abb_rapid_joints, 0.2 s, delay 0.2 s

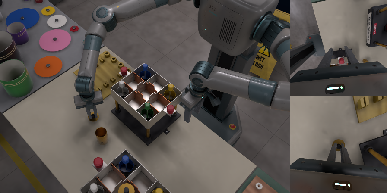R joints 78 29 -97 66 -94 74 -23, 729 -249 831, 0 0 -100, -87 50 0, 16. L joints 115 40 -108 118 -74 80 -17, 519 180 1098, 0 0 -100, 100 -1 0, 50. Torso joints 757. Base. Camera 1089 481 2111, -40 -40 -82, -71 70 1
T_ROB_R: MoveAbsJ [78.0,29.5,-97.0,66.0,-94.4,73.9,-22.5], vmax, fine, tool0;
T_ROB_R: g_MoveTo 16.3;
T_ROB_L: MoveAbsJ [114.6,40.0,-107.8,118.2,-74.2,80.2,-16.6], vmax, fine, tool0;
T_ROB_L: g_MoveTo 50.3;
Set_torso [757.1];
Set_base [0.0,0.0,0.0];

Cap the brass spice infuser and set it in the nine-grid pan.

T_ROB_R: MoveAbsJ [83.9,24.3,-95.1,64.5,-91.7,80.6,-19.6], vmax, fine, tool0;
T_ROB_R: g_MoveTo 8.2;
Set_base [-0.1,0.0,0.0];
